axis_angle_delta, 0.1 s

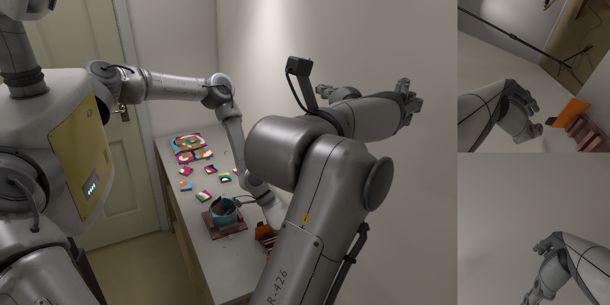R 646 -107 734, 24 97 -7, 97 -24 2, 104, tips 9 -10 133, 25 112 135, 7 113 135, -11 113 131. L 623 89 134, 47 5 -88, -25 96 -8, 23, tips 15 -31 134, 24 -71 135, 7 -71 135, -11 -71 131. Camera 420 -551 917, 2 83 -56, 100 -4 -2

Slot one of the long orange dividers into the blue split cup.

right position: 0.0 -0.1 0.0
left position: 0.0 -0.1 -0.7; gripper: 1.9; thumb: 0.0 -0.3 0.0; index: 0.0 0.4 0.0; middle: 0.0 0.4 0.0; ring: 0.0 0.4 0.0
